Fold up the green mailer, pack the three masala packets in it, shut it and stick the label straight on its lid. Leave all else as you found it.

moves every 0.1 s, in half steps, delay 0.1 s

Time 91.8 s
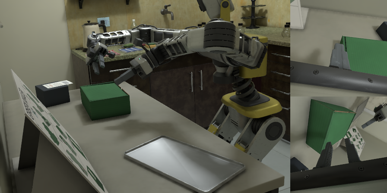C517 R443578613519543411563425477030e494554697 L466575544415549482480502598000e549534493

R435524536483544453500 L459494540503514479500
R430530525483546453500 L459496540503514479500
R426530518485546450500 L459496540503514479500
R426530518485546450500 L459496540503514479500
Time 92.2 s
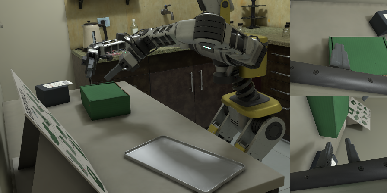C517 R426585621496526403515405474030e495561699 L456574554424564493493502600000e541529501

R426530518483546453500 L459496542503514479500
R432528518484544457500 L465498538503514481500
R459516511491526473500 L478498525503510487500
R486506504497508490500
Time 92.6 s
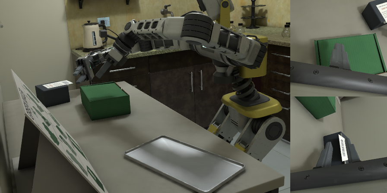C517 R413590624476520405480403485030e494565697 L449573562433574501502500600000e536529508

hold
hold
hold
hold
L501500498
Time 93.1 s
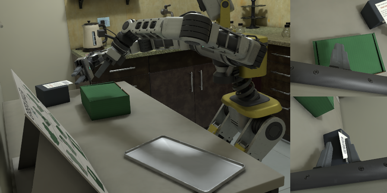C517 R412590624475520405478404485030e494565697 L448573562433575502503500600000e535529509

hold
L499500498
hold
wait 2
R491500484e492492486
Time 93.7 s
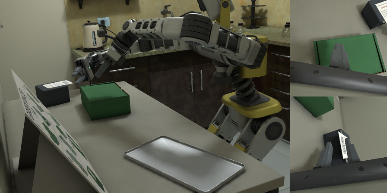C517 R412590624475520405478403485030e494565697 L448573562433574502503500600000e535529508

R484500469
R474496465
R470496475500502500500
R482498486
